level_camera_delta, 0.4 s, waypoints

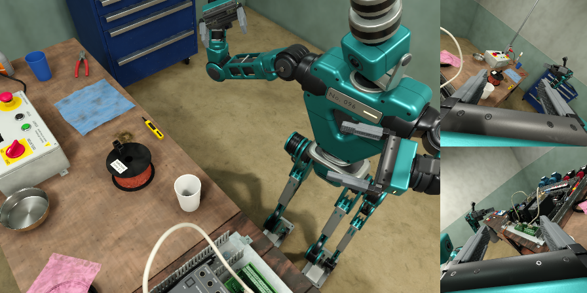R 12 497 786, 6 7 -100, -92 38 -3, 94. L 234 514 412, -91 7 40, 35 -38 85, 94. Camera 964, 0 77 64, 100 0 0

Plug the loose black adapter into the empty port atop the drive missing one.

R488504496
